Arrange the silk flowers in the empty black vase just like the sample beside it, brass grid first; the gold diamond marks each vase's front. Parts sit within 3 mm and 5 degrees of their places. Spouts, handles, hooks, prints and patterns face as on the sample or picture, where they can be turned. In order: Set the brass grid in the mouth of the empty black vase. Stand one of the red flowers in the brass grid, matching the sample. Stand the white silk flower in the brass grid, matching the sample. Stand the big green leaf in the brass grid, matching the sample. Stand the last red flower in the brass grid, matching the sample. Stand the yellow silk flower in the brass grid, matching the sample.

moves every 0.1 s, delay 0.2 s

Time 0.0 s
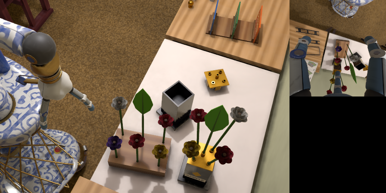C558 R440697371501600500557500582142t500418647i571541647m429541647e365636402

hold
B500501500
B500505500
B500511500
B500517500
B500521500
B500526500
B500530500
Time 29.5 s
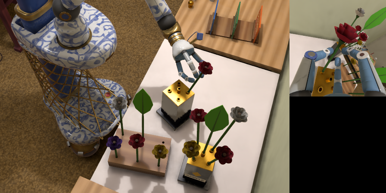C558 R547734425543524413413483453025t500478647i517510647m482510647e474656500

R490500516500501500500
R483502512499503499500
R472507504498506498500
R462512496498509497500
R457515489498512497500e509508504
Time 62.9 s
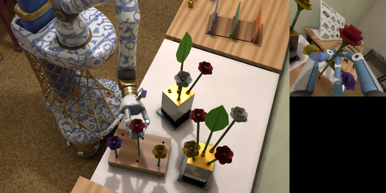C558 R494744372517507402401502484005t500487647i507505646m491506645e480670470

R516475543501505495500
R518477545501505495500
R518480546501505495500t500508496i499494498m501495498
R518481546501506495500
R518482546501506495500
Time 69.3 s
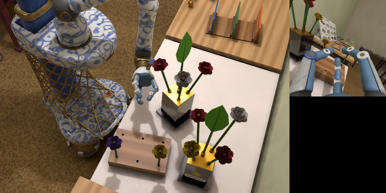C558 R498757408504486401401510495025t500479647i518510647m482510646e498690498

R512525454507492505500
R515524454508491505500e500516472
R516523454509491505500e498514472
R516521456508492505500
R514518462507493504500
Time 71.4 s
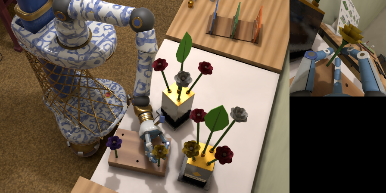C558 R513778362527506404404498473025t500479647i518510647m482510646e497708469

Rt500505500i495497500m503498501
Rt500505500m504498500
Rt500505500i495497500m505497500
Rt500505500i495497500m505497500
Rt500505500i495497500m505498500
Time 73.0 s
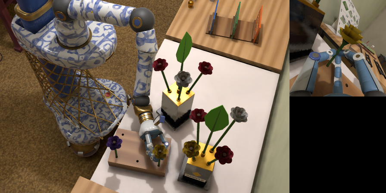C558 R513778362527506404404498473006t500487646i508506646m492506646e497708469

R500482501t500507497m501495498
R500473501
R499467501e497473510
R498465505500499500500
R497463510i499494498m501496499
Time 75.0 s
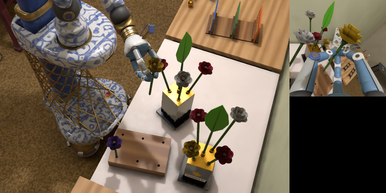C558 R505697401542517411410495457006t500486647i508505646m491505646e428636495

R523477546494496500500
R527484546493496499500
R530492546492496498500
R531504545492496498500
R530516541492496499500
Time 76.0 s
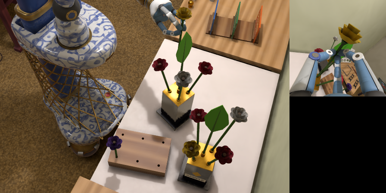C558 R531699446555496417417487446006t500486647i508504646m491505646e448641512

R503554493499499500500
R502548492
R500539493
R499526495
R499515497
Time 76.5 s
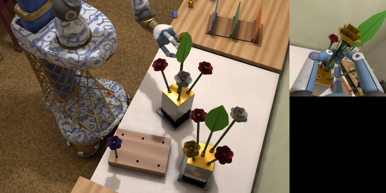C558 R534725444556493418418486445006t500486647i508504646m491505646e472657521

R500506498
hold
R500500500
hold
hold
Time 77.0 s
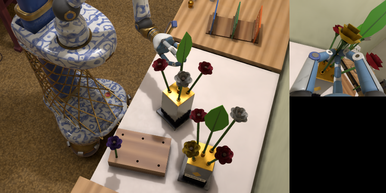C558 R533733442556494418418486445006t500486647i508504646m491505646e478663521

hold
R500500501
R499501503
R499502504
R500502502
R500503498
R500503496
R500503497e504505503
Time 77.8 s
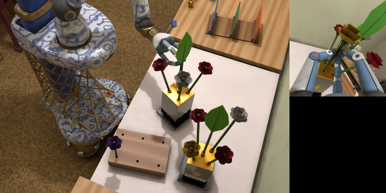C558 R533734444556494418418486445006t500486647i508504646m491505646e478664522

R500504498
R500505499
R500503499
hold
hold
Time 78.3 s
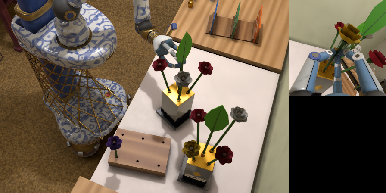C558 R533736442556494418418486445006t500486647i508504646m491505646e481666523

R499506497502500499500
R498514494504500498500
R498520494
R499521494502500500500
R500517496
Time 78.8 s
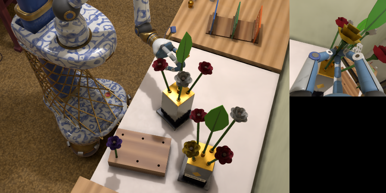C558 R533740441556495417417489445006t500486647i508504646m491505646e483668522

R499510497
R499504499
R500501500t500506497i499497499m500497499
Rt500502499i500499500m500499500
Rt500499500i501500500m499500500
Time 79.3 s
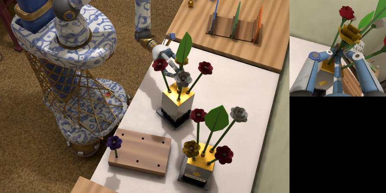C558 R533747439556497417418490444006t500486647i508504646m491505646e487674521

Rt500499500i501500500m499501500
Rt500498500i502501500m498501500
Rt500498500i503501500m497501500
Rt500495499i507504500m493503500
Rt500495499i507504500m493504500
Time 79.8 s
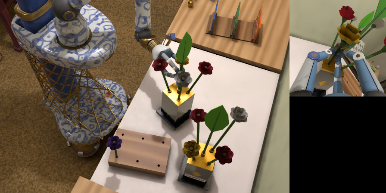C558 R533747439556497417418490444010t500483647i510506646m490506646e487674521

Rt500497500i506504501m494504501
hold
hold
hold
R496501507
R491502515t500498500i503502500m497501500
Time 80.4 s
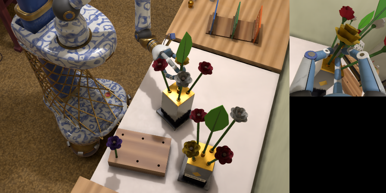C558 R533747439556497417418490444025t500479647i517510647m482510647e487674521

R485501524t500492500i508504500m493504500
R479498530t500492500i508505500m492504500
R475492535t500494500
R474488538i503502500m497502500
R476487534e476485519
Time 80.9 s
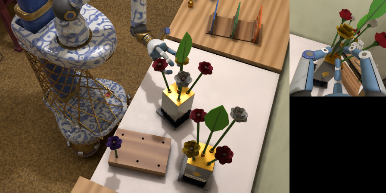C558 R526747449556497417418490444037t500473647i523513647m477513647e484673526

R481489526
R488492517
R493495510
hold
hold
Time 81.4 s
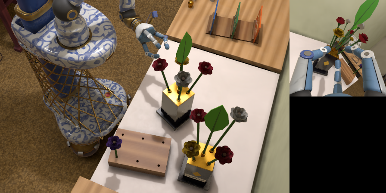C558 R515741465556497417418490444044t500470647i526515647m474515647e472664535

hold
hold
hold
hold
hold
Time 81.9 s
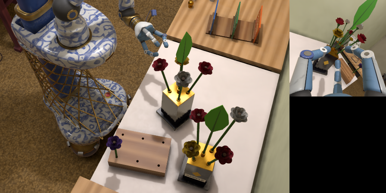C558 R514741466556497417418490444044t500470647i526515647m474515647e472664535

hold
hold
hold
hold
hold
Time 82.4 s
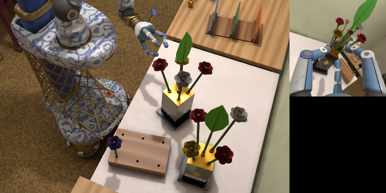C558 R514741466556497417418490444044t500470647i526515647m474515647e472664535

done
